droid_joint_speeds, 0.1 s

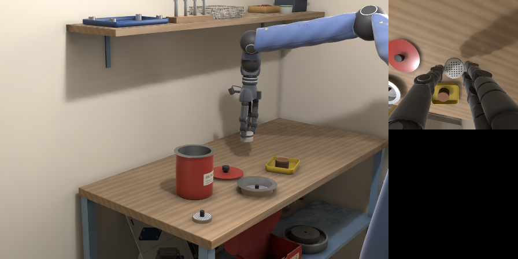R joints 121 35 -134 75 -72 30 -159, 917 -425 135, 1 1 -100, 24 -97 -1, 46, tips 0 -34 189, 15 36 192, -15 34 192. Torso joints 600. Base. Camera -292 1250 708, 64 -72 -27, -74 -67 1

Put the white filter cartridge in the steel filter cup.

[0.14, -0.02, 0.18, 0.41, -0.06, -0.08, 0.24, 0.72, 0.000, 0.000, 0.000, 0.000, 0.000, 0.000, 0.000, 0.000, 0.000, 0.000, 0.000, 0.000, 0.00]
